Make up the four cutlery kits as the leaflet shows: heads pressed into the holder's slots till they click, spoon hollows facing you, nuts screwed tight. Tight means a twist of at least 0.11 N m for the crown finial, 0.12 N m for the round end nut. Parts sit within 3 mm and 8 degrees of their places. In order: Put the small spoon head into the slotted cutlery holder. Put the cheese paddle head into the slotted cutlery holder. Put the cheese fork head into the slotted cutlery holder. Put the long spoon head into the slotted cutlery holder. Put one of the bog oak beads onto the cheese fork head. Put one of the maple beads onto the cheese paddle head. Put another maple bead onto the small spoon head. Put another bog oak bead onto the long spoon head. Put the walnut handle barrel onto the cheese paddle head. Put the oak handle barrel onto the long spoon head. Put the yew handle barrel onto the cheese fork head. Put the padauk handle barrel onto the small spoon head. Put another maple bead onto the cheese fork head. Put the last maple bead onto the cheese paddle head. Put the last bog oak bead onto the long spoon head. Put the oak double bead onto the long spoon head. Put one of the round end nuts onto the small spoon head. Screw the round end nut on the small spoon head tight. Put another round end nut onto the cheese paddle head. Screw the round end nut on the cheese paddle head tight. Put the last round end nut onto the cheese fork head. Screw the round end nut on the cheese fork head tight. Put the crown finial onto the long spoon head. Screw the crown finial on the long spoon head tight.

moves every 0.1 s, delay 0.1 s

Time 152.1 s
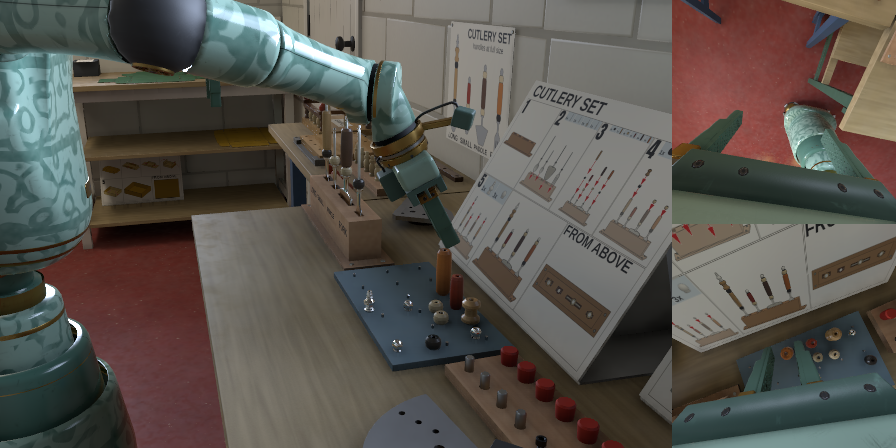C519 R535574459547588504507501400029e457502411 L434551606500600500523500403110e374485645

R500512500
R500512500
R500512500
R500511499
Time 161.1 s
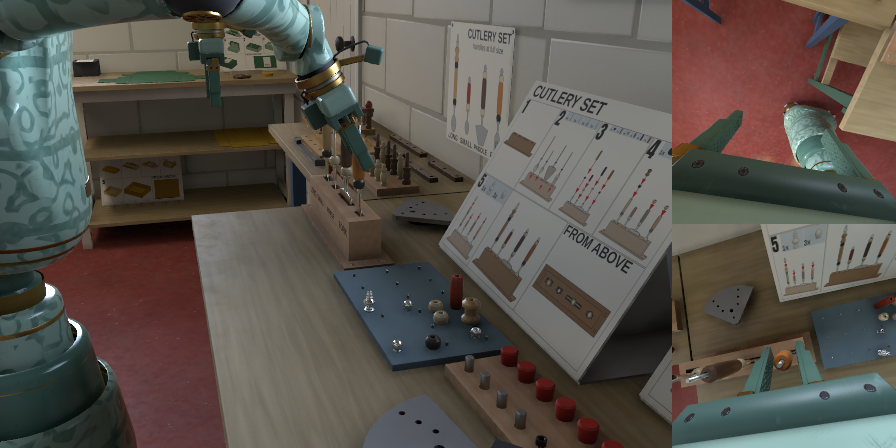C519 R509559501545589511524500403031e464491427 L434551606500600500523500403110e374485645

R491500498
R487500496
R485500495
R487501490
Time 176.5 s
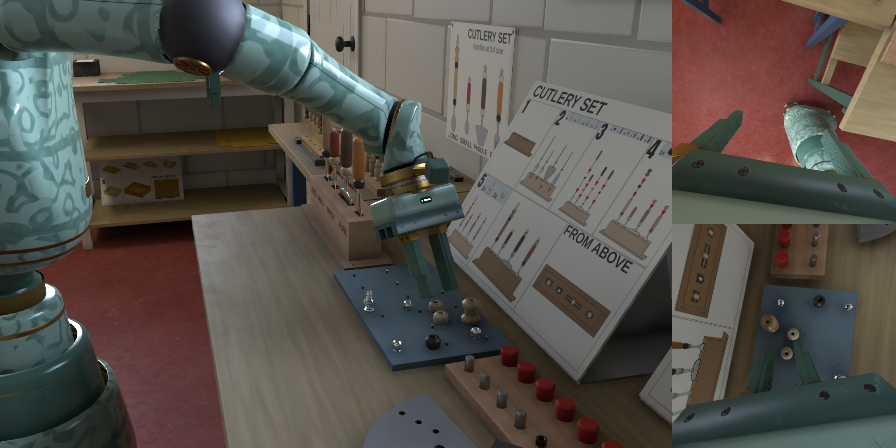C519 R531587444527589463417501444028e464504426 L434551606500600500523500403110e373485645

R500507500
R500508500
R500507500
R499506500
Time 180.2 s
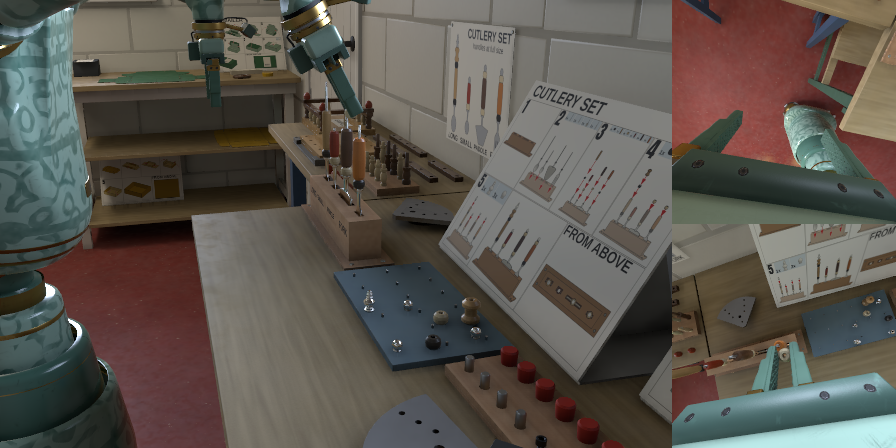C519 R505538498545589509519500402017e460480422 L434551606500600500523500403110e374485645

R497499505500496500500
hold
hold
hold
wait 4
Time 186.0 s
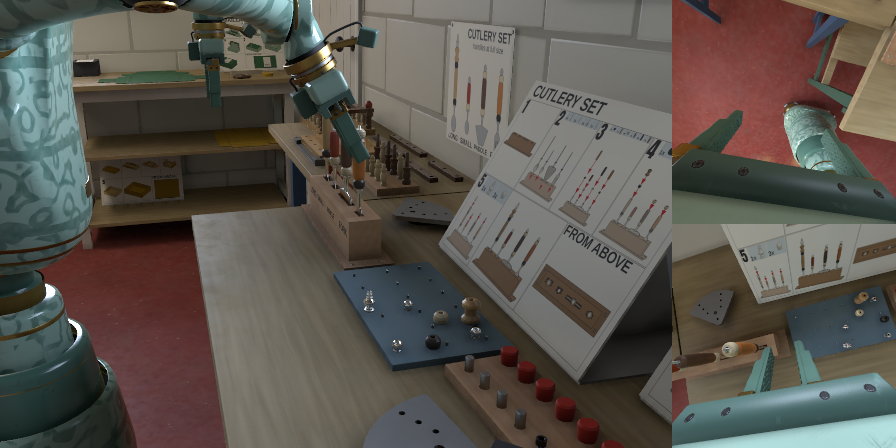C519 R508553482546589509520500402030e456489410 L434551606500600500523500403110e373485645

R521524460500504500500
R520524461500504500500
R520525461500503499500
R520526461500503499500
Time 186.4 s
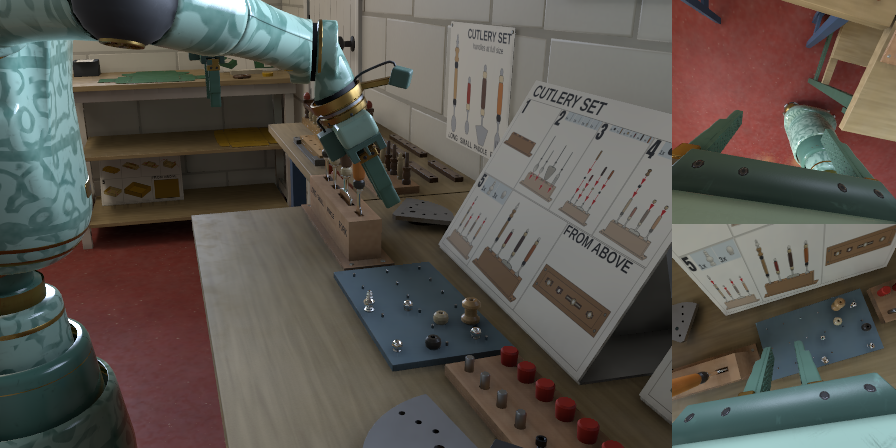C519 R517564465545589507515500401030e451497403 L434551606500600500523500403110e373485645

R520527460500503499500
R520525463500503499500e497509497
R518524466500503500500e501507501
R514520473500503500500
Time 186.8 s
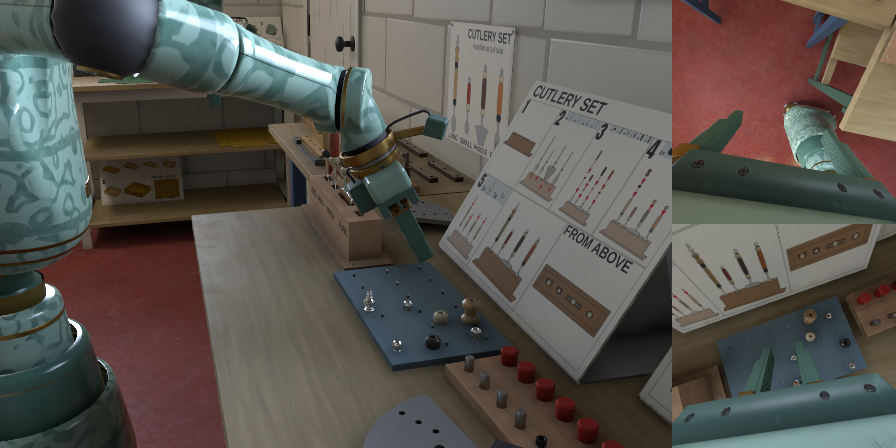C519 R527576447546589505510500401030e449502400 L434551606500600500523500403110e373485645

R510517480
R507514488500501499500
R502512495
R500507499
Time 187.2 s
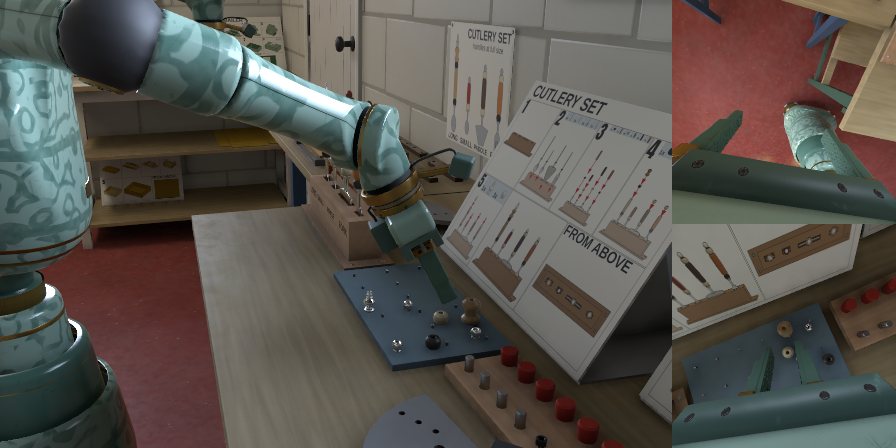C519 R532585438546589503507500400030e450506401 L434551606500600500523500403110e373485645

R500503501
hold
hold
hold
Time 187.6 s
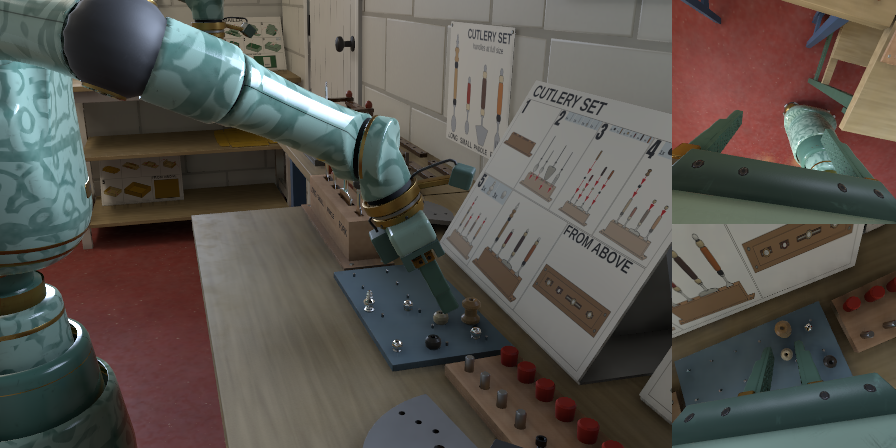C519 R532587438546588503507500400030e450507402 L434551606500600500523500403110e373485645

hold
R499503499
R499507499
R500509500
R500508500
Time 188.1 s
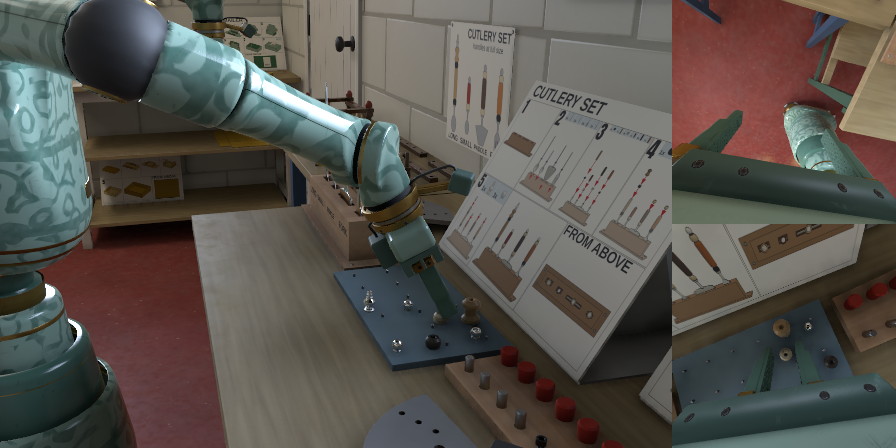C519 R532589438546589503507500400030e450507402 L434551606500600500523500403110e374485645

R500506500
R500505500
hold
hold
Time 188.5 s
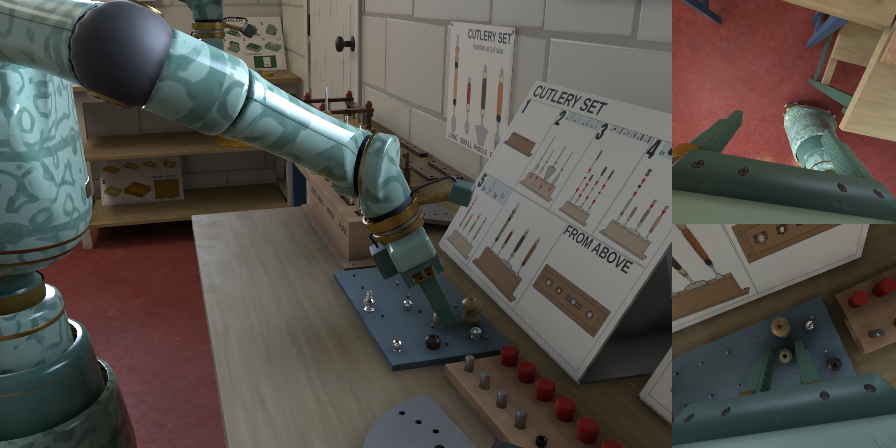C519 R532592438546589503507500400030e451509403 L434551606500600500523500403110e374485645

hold
R499499500500500500470
hold
hold
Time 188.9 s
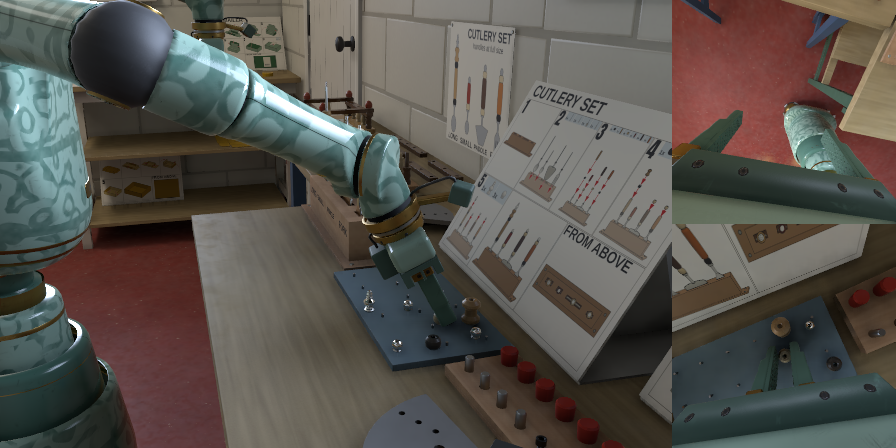C519 R532592438546589503507500400018e451509403 L434551606500600500523500403110e374485645

hold
R500496500
R499490500
R498481501
R496472504
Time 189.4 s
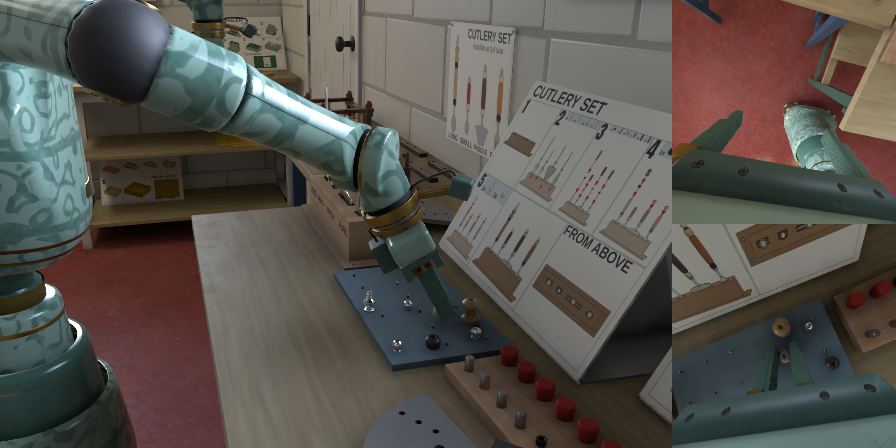C519 R532589438546588503507500400017e451508402 L434551606500600500523500403110e374485645

R490467511
R482465520500499500500
R476465526500498501500
R473465530500497501500e496483496
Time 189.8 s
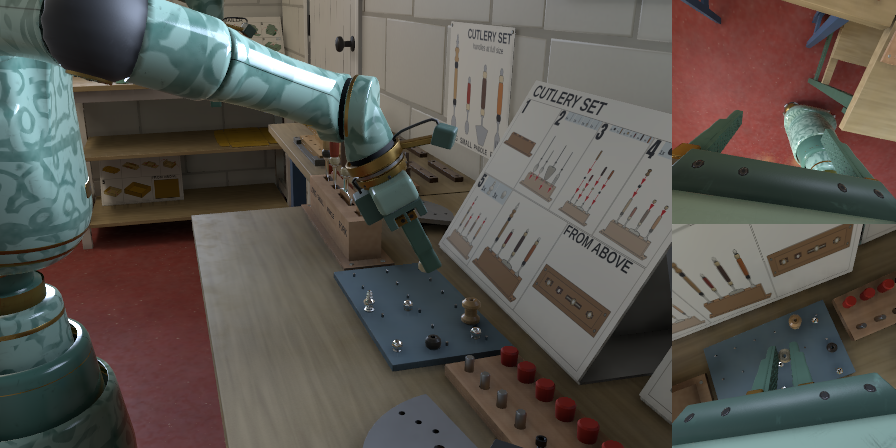C519 R526574444547588504508500400017e447503398 L434551606500600500523500403110e374485645

R473468534
R473469535500498501500
R474470537500497501500
R477472540500497501500
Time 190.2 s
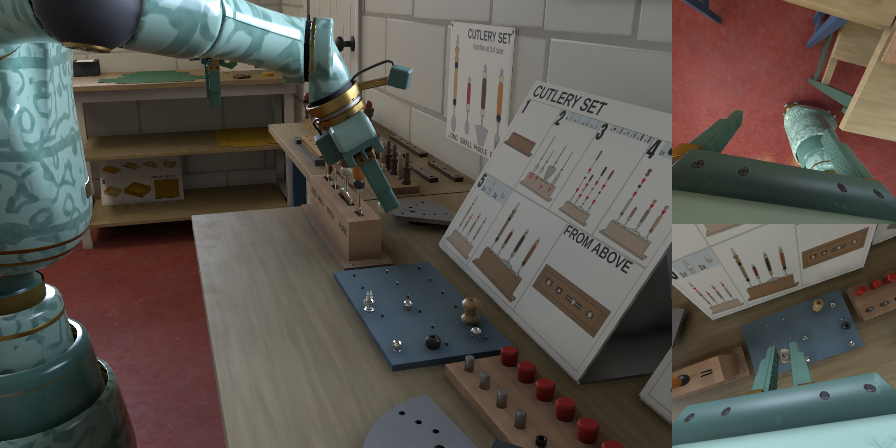C519 R514560458547588505512500401017e446496397 L434551606500600500523500403110e374485645

R479474543500497500500
R481475545500497500500
R482477546500497501500e518479528
R484479546500498501500
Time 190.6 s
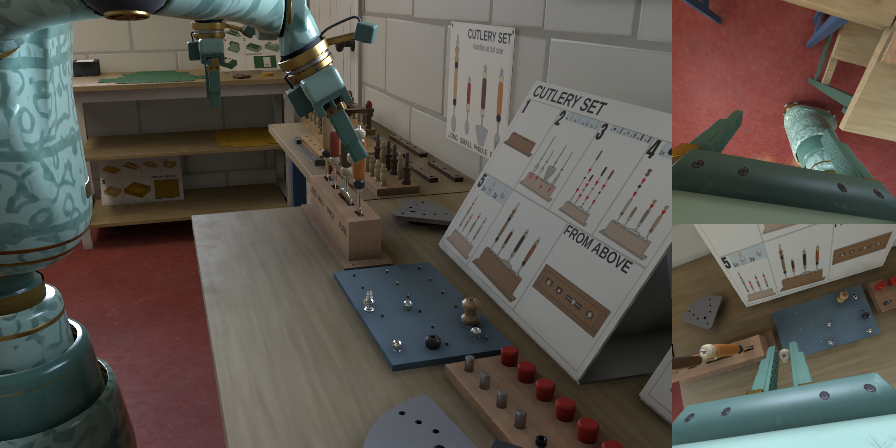C519 R505549477546588507516500401017e452490404 L434551606500600500523500403110e374485645

R486480548500497500500
R489483550500497500500
R494487549500497500500
R497491547501497500500
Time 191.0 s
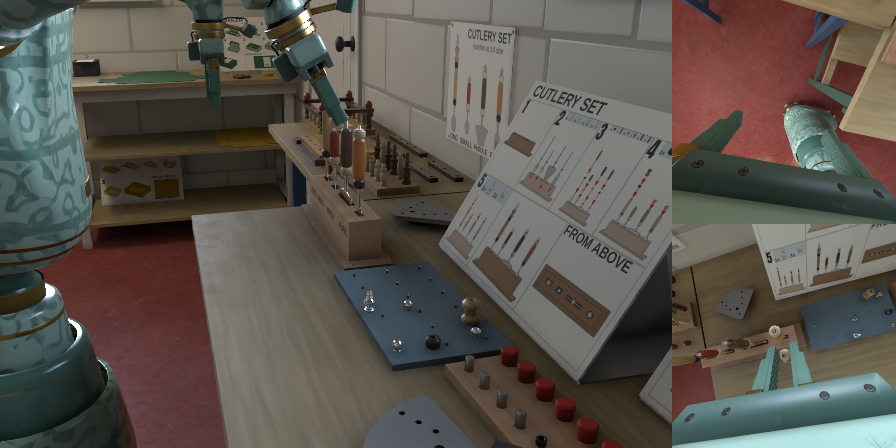C519 R499541499545589509520500402017e460481421 L434551606500600500523500403110e374485645

R499494541501497500500
R500496532
R500497523
R500498516501499499500
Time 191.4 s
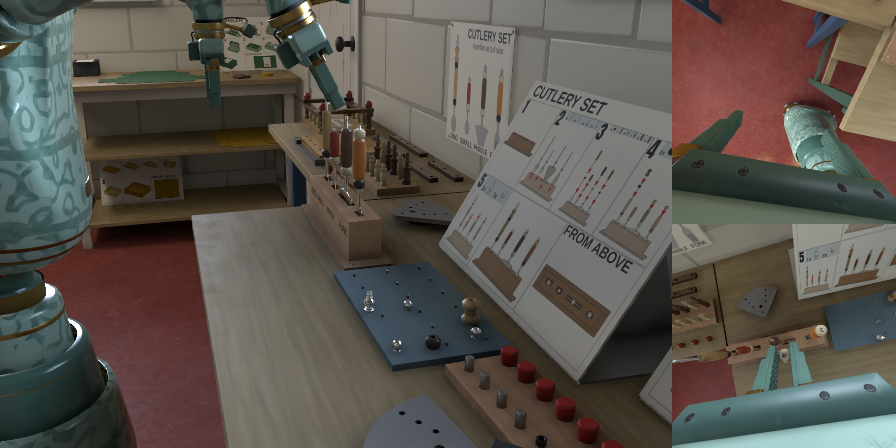C519 R499539516545589510523500403017e464478437 L434551606500600500523500403110e374485645

R500498510
hold
hold
hold
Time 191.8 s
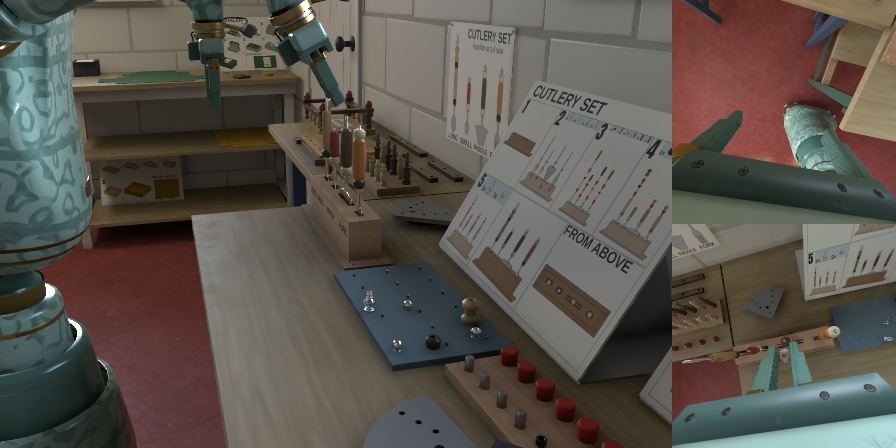C519 R499538519545588512524501403017e465478441 L434551606500600500523500403110e374485645

hold
R499500500
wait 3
R501500500
R503501500
R504501501
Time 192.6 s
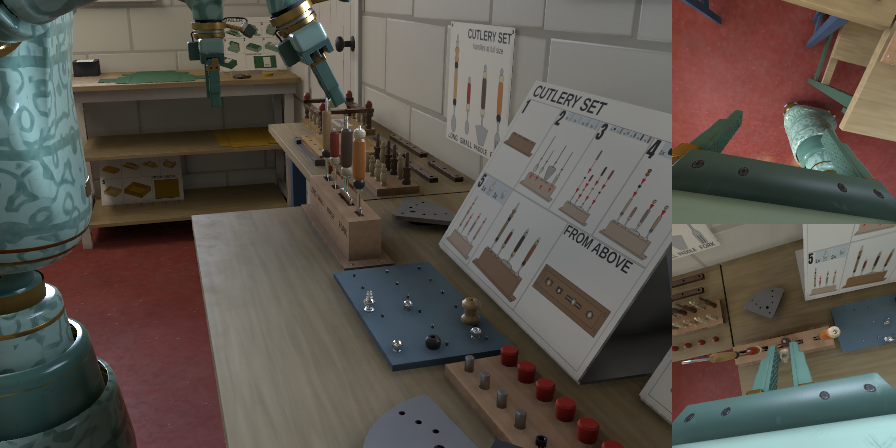C519 R499539519545588512524501403017e465479441 L434551606500600500523500403110e374485645

R505501501
R505501501
R504502501
R504502501500499500500
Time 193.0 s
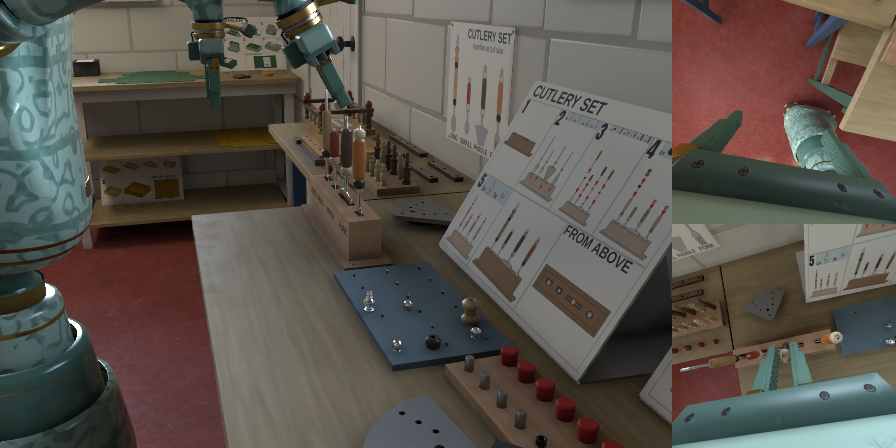C519 R501539520545588512524501403017e465479442 L434551606500600500523500403110e374485645

R505501500e500499501
R504501500
R503502501
R502503501
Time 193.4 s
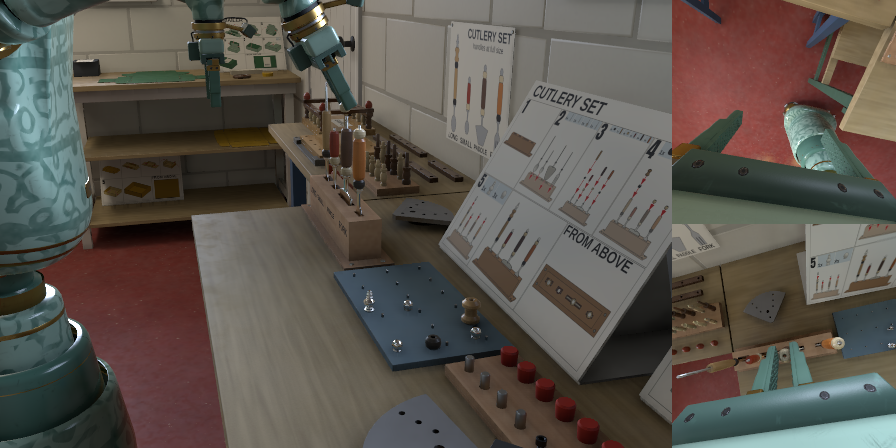C519 R503540520545588512525500403017e465480442 L434551606500600500523500403110e374485645

R501503500
R500503500
R499503500
R499503500
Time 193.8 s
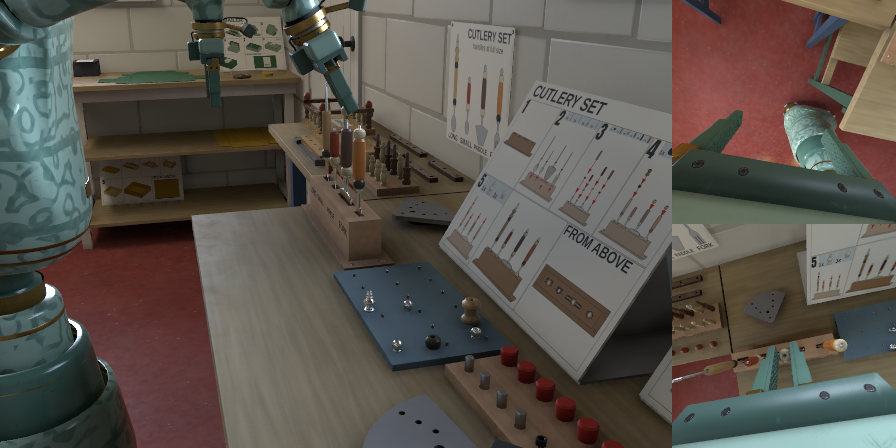C519 R504542520545588512525500403017e466481443 L434551606500600500523500403110e373485645

R500503500
R500504500
R499503500
R499502499
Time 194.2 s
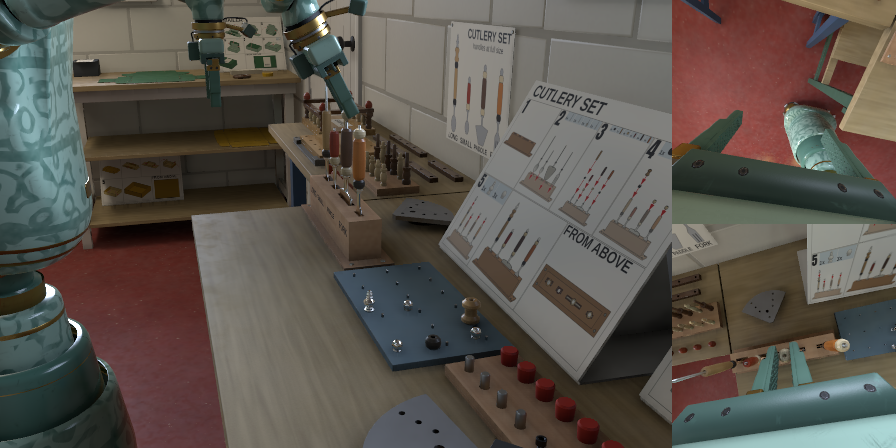C519 R504543521545588512525501403017e466482443 L434551606500600500523500403110e374485645

hold
hold
hold
R499502500
R499505500
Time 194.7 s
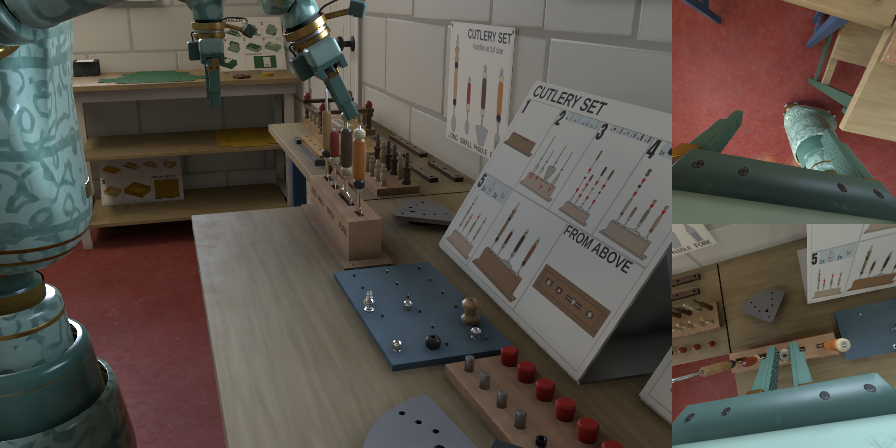C519 R504544520545588512525501403017e466482443 L434551606500600500523500403110e374485645

R499506500
R498505500
hold
hold
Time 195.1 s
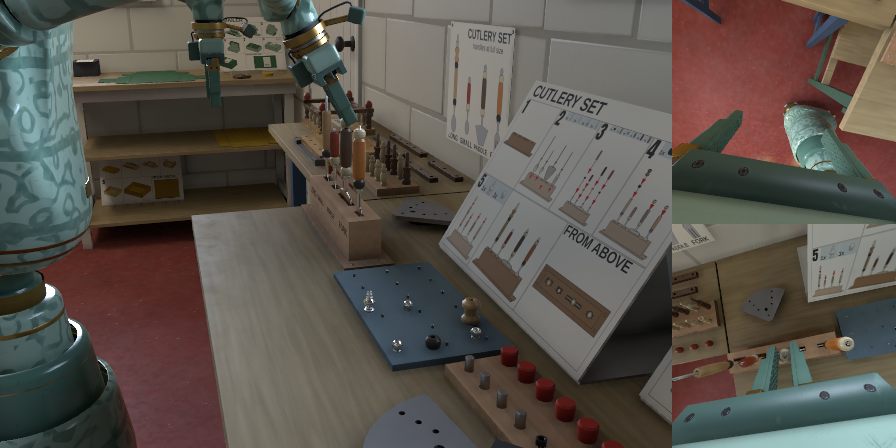C519 R503547520545588512525500403017e466483443 L434551606500600500523500403110e374485645

hold
R500499500499500500514
hold
hold
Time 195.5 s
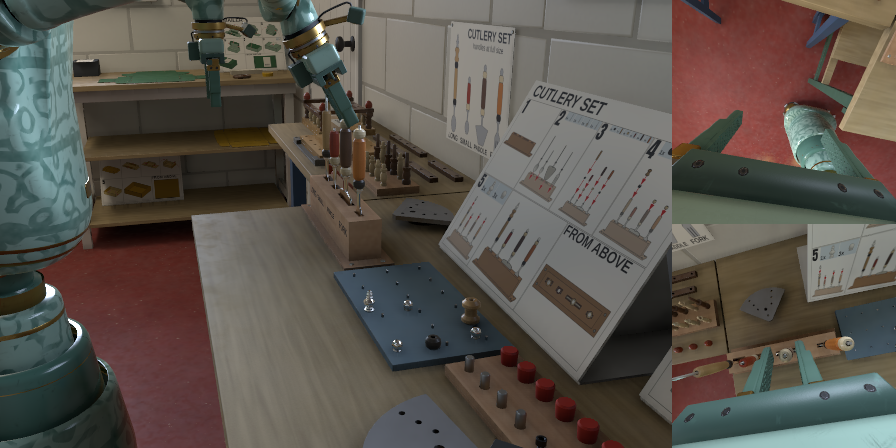C519 R503546521545588511525500403031e467483443 L434551606500600500523500403110e374485645

hold
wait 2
R496500499
R491500497
R486500495
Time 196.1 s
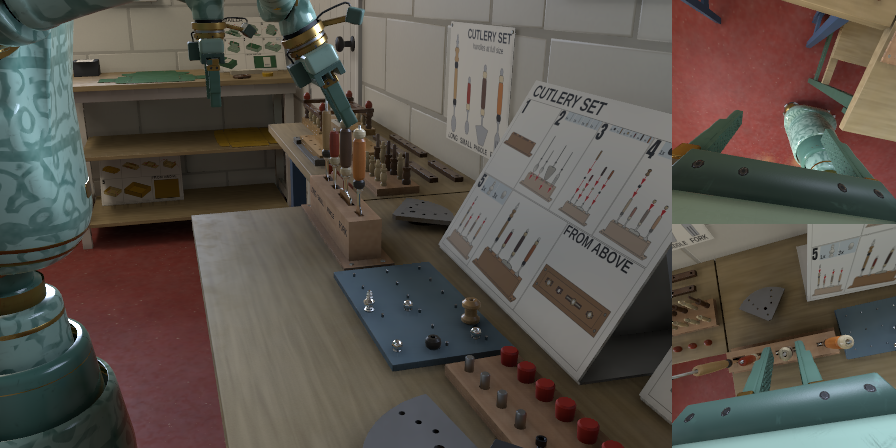C519 R502547520545589511525500403031e466483443 L434551606500600500523500403110e374485645

R483500493
R485503486500501500500
R490508475500502501500
R496513464500502501500
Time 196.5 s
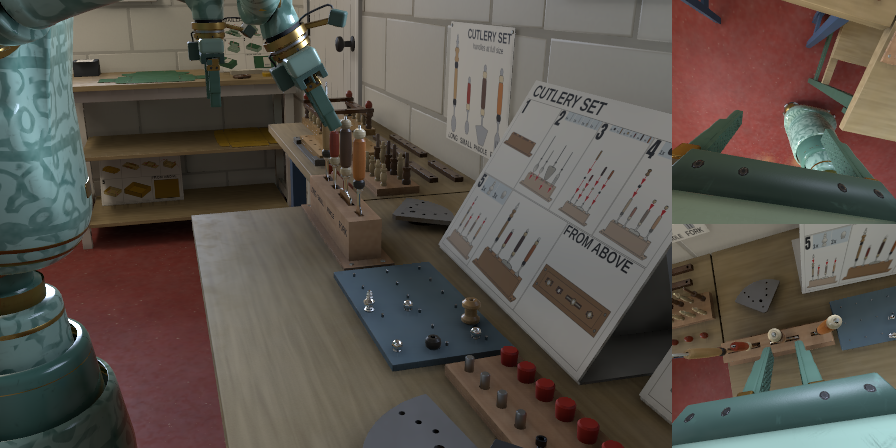C519 R496548515546588511524500403031e466482439 L434551606500600500523500403110e374485645

R502516455500502500500
R506517451500502500500
R508518451500503500500
R510519450500503500500
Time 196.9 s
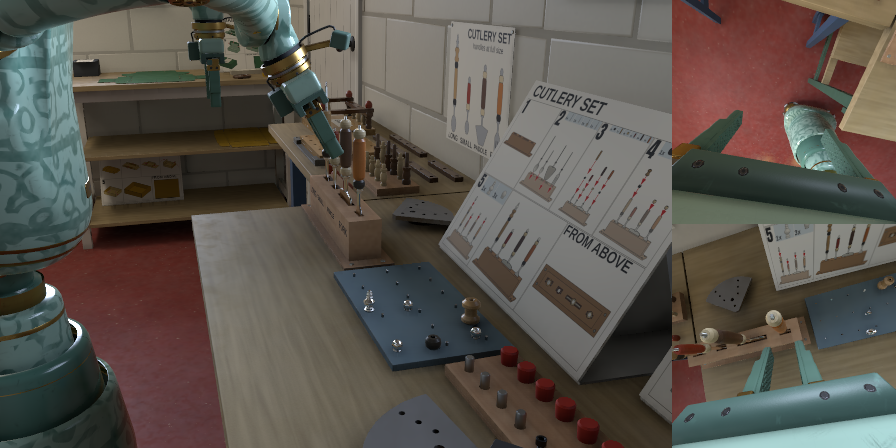C519 R498555495546588510521500402031e462487422 L434551606500600500523500403110e373485645

R512518451500502500500
R513518451499503500500e480511469
R515518451499503500500
R516517452500503500500
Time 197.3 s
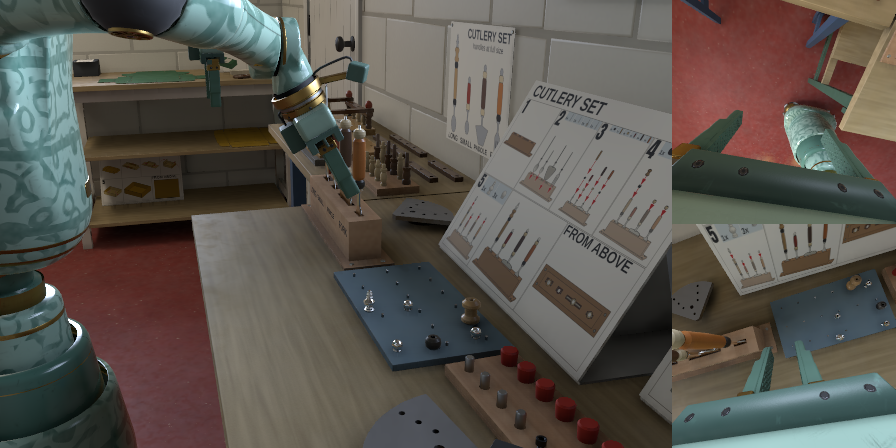C519 R504563473546589507516500401031e453494406 L434551606500600500523500403110e373485645

R516518452500503500500
R517517452500502500500
R518517453500502500500
R519517454500503499500
